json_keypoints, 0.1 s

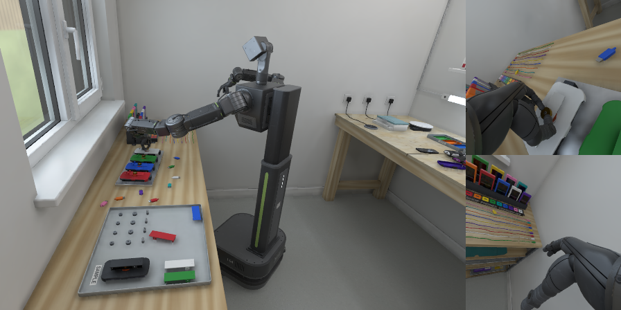R 481 -267 1082, 0 -1 -100, 100 0 0, 81, tips 13 -11 103, 20 90 104, 5 89 105, -8 34 55, -18 33 50. L 563 372 843, 0 0 -100, -29 96 1, 7, tips 18 -26 91, 15 -52 93, 6 -38 53, -8 -36 47, -18 -35 43. Base. Camera -651 1342 1525, 48 -77 -42, -82 -56 8
{"right": {"points": [481.3, -266.1, 1202.2, 430.9, -267.1, 1082.3, 531.5, -266.7, 1082.2], "thumb": [12.7, -10.7, 103.2], "index": [20.0, 89.6, 103.9], "middle": [5.1, 89.1, 105.0], "ring": [-8.0, 34.2, 55.2], "little": [-18.0, 32.9, 50.2]}, "left": {"points": [563.8, 371.7, 963.1, 559.3, 385.0, 843.2, 567.0, 359.5, 843.0], "thumb": [17.9, -25.7, 90.8], "index": [14.6, -52.3, 92.9], "middle": [5.6, -37.6, 52.8], "ring": [-8.4, -35.9, 47.3], "little": [-18.2, -34.7, 42.8]}, "base": [0.0, 0.0, 0.000]}

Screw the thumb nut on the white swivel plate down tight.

{"right": {"points": [481.3, -266.0, 1202.3, 431.0, -267.0, 1082.4, 531.1, -266.7, 1082.2], "thumb": [12.7, -10.8, 103.3], "middle": [5.0, 89.3, 104.9], "ring": [-8.0, 34.4, 54.5], "little": [-17.9, 32.9, 49.6]}, "left": {"points": [563.5, 372.3, 963.3, 560.1, 382.3, 843.3, 565.8, 363.2, 843.2], "thumb": [17.9, -24.7, 90.8], "index": [14.6, -53.3, 92.9], "middle": [5.6, -37.6, 52.7], "ring": [-8.5, -36.1, 47.2], "little": [-17.9, -34.7, 42.7]}}
